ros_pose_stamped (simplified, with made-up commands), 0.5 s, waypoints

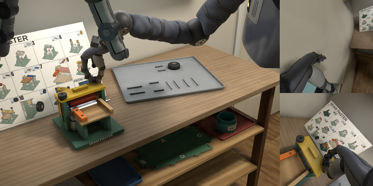R 561 -195 150, 0 0 -100, 92 -39 0, 16, tips 14 32 124, 24 59 125, 7 66 126, -11 43 56, -22 42 51. L 398 465 513, 0 0 -100, -100 0 0, 96, tips 15 12 123, 21 -106 124, 4 -106 125, -13 -107 122, -28 -104 102. Base. Camera 282 738 619, 12 -87 -48, -99 -12 -4
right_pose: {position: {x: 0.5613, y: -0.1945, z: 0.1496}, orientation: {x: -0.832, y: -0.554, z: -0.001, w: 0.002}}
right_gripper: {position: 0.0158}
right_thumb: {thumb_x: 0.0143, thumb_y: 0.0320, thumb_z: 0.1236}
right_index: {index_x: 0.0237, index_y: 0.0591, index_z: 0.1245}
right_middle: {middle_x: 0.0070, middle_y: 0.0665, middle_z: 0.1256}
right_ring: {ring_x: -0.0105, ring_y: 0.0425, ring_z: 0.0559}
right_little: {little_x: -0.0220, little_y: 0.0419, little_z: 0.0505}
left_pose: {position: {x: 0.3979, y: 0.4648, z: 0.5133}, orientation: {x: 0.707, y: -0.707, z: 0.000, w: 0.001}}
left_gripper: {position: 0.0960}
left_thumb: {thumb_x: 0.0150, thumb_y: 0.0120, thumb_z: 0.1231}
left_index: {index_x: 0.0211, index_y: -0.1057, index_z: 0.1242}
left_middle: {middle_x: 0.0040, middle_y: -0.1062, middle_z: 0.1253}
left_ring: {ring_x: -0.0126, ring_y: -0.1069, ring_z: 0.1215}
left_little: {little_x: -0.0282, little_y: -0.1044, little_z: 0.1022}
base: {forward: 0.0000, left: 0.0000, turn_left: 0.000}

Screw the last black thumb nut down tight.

right_pose: {position: {x: 0.5613, y: -0.1987, z: 0.1496}, orientation: {x: -0.901, y: -0.435, z: 0.001, w: 0.001}}
right_gripper: {position: 0.0000}
right_thumb: {thumb_x: 0.0253, thumb_y: 0.0641, thumb_z: 0.1085}
right_index: {index_x: 0.0210, index_y: 0.0463, index_z: 0.1195}
right_middle: {middle_x: 0.0052, middle_y: 0.0444, middle_z: 0.1146}
right_ring: {ring_x: -0.0108, ring_y: 0.0428, ring_z: 0.0557}
right_little: {little_x: -0.0215, little_y: 0.0419, little_z: 0.0504}
left_pose: {position: {x: 0.3970, y: 0.4635, z: 0.5143}, orientation: {x: 0.707, y: -0.707, z: 0.000, w: 0.000}}
